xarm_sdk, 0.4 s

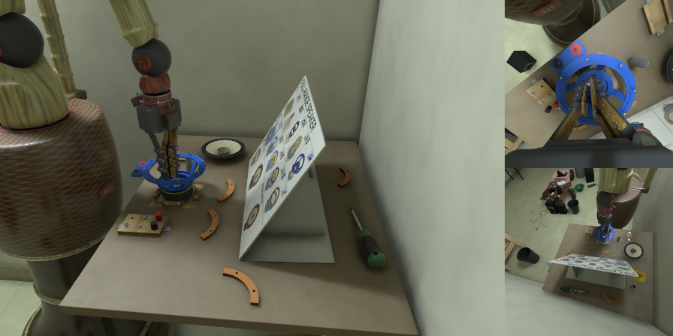R 380 24 74, 0 0 -100, 34 94 0, 7. Camera 828 -681 539, -26 83 -49, 95 30 -1
arm.set_servo_cartesian([380.2, 24.4, 74.3, -180.0, 0.1, 160.4])
arm.set_gripper_position(48)

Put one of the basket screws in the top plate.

arm.set_servo_cartesian([379.8, 24.7, 63.5, -179.8, 0.0, 160.6])
arm.set_gripper_position(0)
